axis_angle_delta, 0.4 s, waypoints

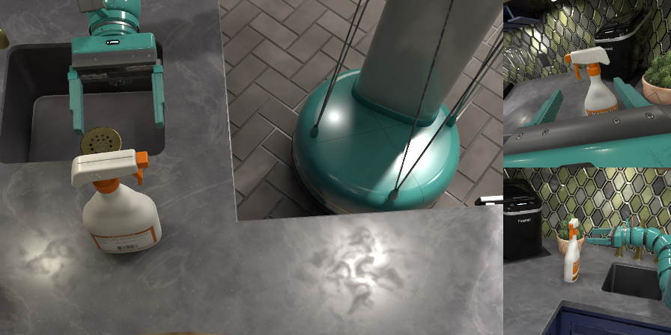R 767 -363 1132, 84 53 -12, 53 -85 0, 95. Camera 1074 -66 1818, -42 -14 -90, -42 91 5

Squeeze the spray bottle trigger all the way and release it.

done
